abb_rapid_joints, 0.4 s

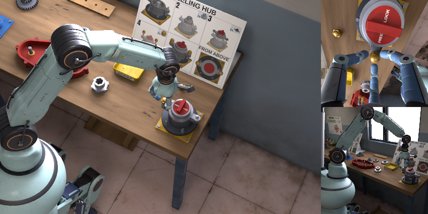R joints 37 25 98 9 50 150, 387 -302 119, 0 1 -100, -98 21 1, 31, tips 0 -23 147, 20 11 146, -21 12 147. Torso joints 180. Base. Camera -426 -791 1834, 40 25 -88, 54 -84 1
MoveAbsJ [37.1,24.5,97.6,8.6,49.9,150.1], vmax, fine, tool0;
g_MoveTo 31.3;
Set_thumb [0.0,-23.4,146.5];
Set_index [20.4,11.3,146.1];
Set_middle [-21.3,11.7,146.8];
Set_torso [180.0];
Set_base [0.0,0.0,0.0];

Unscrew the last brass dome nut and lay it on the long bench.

MoveAbsJ [36.9,24.7,98.0,8.2,49.3,167.4], vmax, fine, tool0;
g_MoveTo 31.2;
Set_thumb [0.0,-23.3,146.4];
Set_index [20.6,11.5,146.2];
Set_middle [-20.9,11.8,146.1];
Set_base [-0.1,0.2,0.0];
